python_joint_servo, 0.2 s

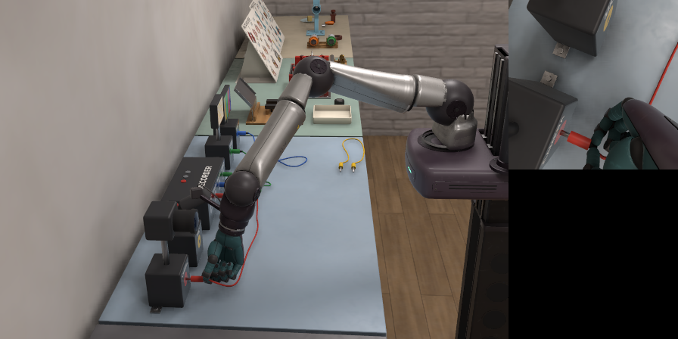R joints -9 76 50 66 109 -47 -6, 630 387 42, 35 69 -64, 0 -68 -73, 0, tips 17 37 105, 19 54 106, 7 43 72, -10 40 64, -21 40 57. Torso joints 803. Base. Camera 363 1521 864, 11 -90 -42, -99 -11 -4
arm.servo_j([-0.158, 1.328, 0.864, 1.155, 1.901, -0.820, -0.113])
arm.gripper.move(0.000)
arm.move_thumb(0.017, 0.037, 0.105)
arm.move_index(0.019, 0.054, 0.106)
arm.move_middle(0.007, 0.043, 0.072)
arm.move_ring(-0.010, 0.040, 0.064)
arm.move_little(-0.021, 0.040, 0.057)
torso.move(0.803)
base.move(0.000, 0.000, 0.000)

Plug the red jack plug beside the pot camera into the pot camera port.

arm.servo_j([-0.160, 1.340, 0.871, 1.121, 1.908, -0.830, -0.141])
arm.move_thumb(0.019, 0.050, 0.097)
arm.move_index(0.022, 0.041, 0.098)
arm.move_middle(0.007, 0.043, 0.069)
arm.move_ring(-0.010, 0.040, 0.061)
arm.move_little(-0.020, 0.040, 0.055)
